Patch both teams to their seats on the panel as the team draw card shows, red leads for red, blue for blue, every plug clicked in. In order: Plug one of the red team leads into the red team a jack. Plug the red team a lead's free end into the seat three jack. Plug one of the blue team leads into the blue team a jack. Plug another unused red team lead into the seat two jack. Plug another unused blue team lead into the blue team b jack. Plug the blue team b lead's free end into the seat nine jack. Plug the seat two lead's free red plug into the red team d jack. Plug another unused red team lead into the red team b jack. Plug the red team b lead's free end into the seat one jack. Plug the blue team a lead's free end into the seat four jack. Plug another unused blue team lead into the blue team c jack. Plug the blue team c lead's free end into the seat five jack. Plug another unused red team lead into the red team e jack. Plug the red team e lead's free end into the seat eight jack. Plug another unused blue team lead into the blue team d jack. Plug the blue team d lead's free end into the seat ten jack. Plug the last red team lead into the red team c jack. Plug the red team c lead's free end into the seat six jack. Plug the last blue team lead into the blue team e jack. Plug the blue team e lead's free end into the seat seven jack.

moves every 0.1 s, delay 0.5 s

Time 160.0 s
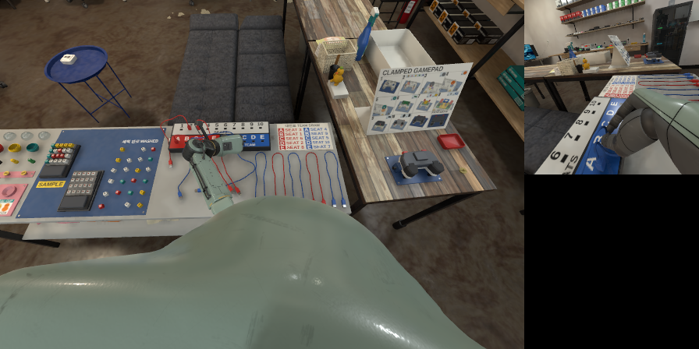C562 R467698403499573568600500502000t522543649i522567650m508552583r487549574e479654286

R500485493i500499500
R500479488
R500472484
R500464479t501499500
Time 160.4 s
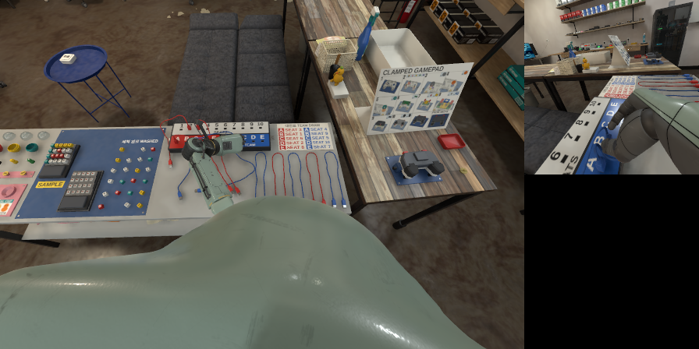C562 R467697402499574567600500502011t519535649i520578650m508553589r487548579e479654285

R503462476499499499500t501501500
R512466476496493497500
R523473477493487495500t500501500
R531483478492483493500i500501500
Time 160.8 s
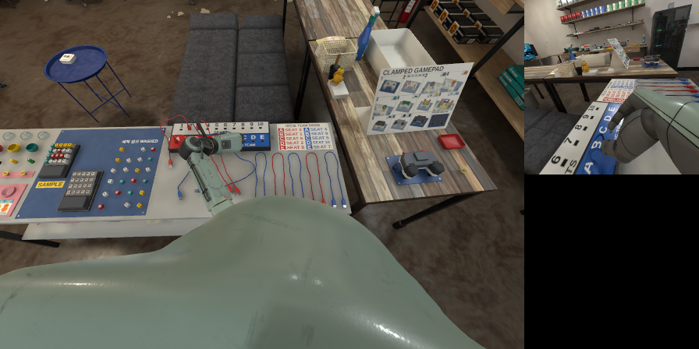C562 R467689398499574567600500502012t519534649i521577650m508553589r487548580e480655282

R535491480491481492500
R535493483490480491500
R532492484490480491500
R530492485491480492500
